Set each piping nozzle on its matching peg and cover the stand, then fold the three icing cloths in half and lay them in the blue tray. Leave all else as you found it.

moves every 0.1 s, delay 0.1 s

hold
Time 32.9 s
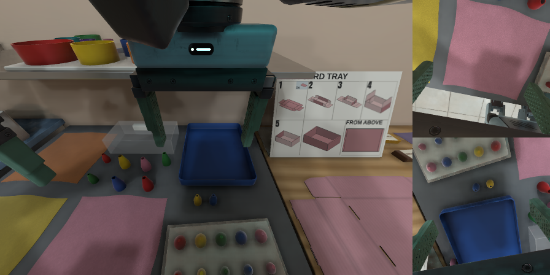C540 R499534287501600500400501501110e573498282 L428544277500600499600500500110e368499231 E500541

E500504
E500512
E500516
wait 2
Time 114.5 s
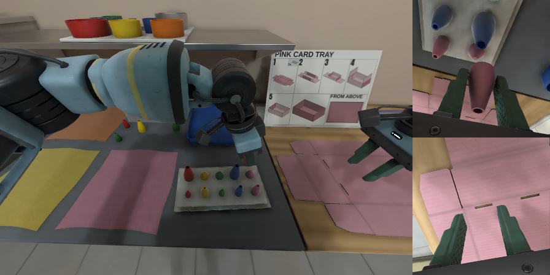C544 R593573296499600500502500600038e641532237 L531579306534594501496500600031e435525298 E502544

L505514496
L502509498
L501503500
hold
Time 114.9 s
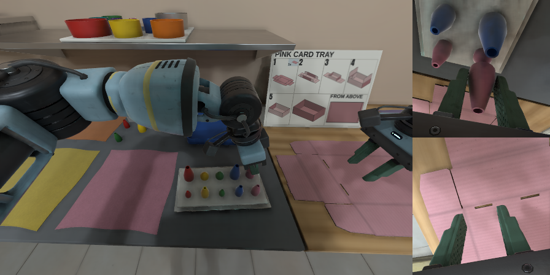C544 R593573296499600500502500600038e641532237 L533584304534594502496500600031e437527298 E502544

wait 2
L500501500
L500502500
L500504500
L500505500
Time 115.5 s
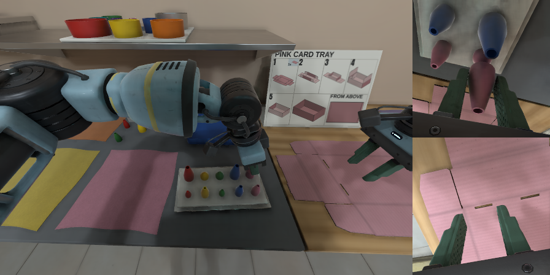C544 R593573296499600500502500600038e641532237 L533585305534594502496500600031e437528299 E502544

L500506500
L500506500
L500506500
L500506500
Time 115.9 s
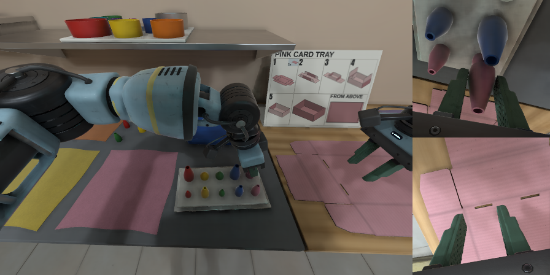C544 R593573296499600500502500600038e641532237 L533587304534594502496500600031e437529299 E502544

L500505500
L500505501
L500506501
L500506500
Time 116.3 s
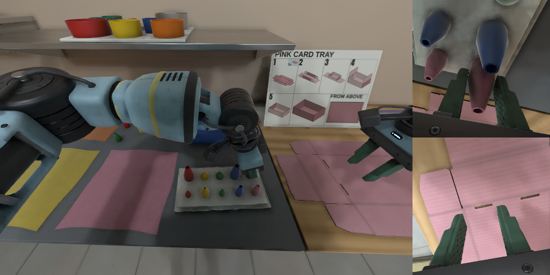C544 R593573296499600500502500600038e641532237 L533590305534594501496500600031e437531299 E502544

L499506501
L499507501
L499505501
L499503501
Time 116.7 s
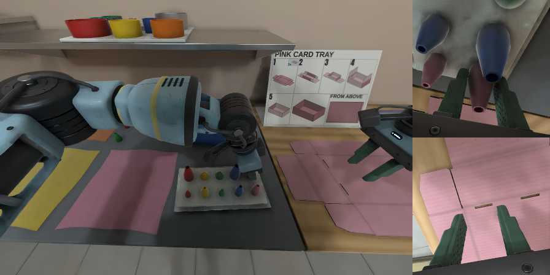C544 R593574296499600500502500600038e641532237 L534592304535594501496500600031e437532299 E502544

L500500500500500500500
L499500501
hold
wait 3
L499500501500500501512
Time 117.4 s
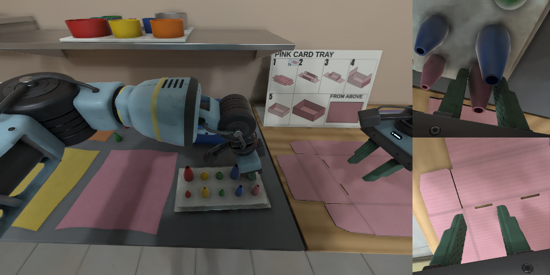C544 R593573296499600500502500600038e641532237 L534592304535594501496500600031e437532299 E502544

hold
hold
hold
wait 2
L500490500
